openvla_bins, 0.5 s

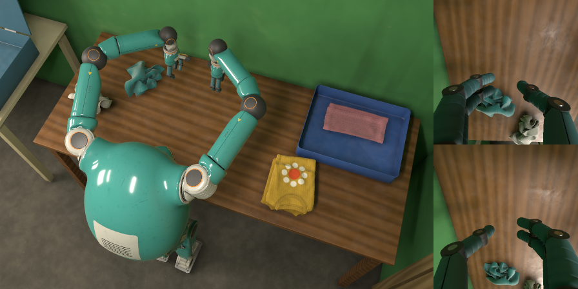R 12 -265 1852, 3 45 89, -35 84 -41, 36, tips 0 -27 146, 12 26 147, -12 26 147. L -185 -324 1899, 3 45 89, -35 84 -42, 36, tips 0 27 146, 12 -26 147, -12 -26 147. Base. Camera 1775, -3 -46 -89

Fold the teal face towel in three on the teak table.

128 128 128 128 128 128 73 128 128 128 128 128 128 128 128 128 128 128 128 128 128 128 72 128 128 128 128 128 128 128 128 128 126 176 129
